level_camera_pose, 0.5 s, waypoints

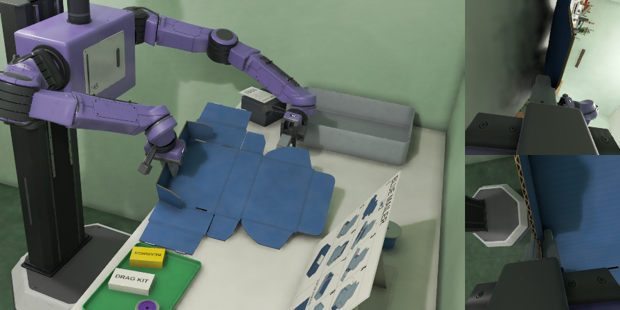R -108 831 1318, 13 89 44, 96 0 -29, 7. L 185 816 1406, -37 35 -86, -10 -93 -34, 0. Base. Camera 1670, 3 51 86, 100 -7 0
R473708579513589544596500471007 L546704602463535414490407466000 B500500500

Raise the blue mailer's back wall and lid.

R473708580513588545596500472000 L544707594463535414490407466000
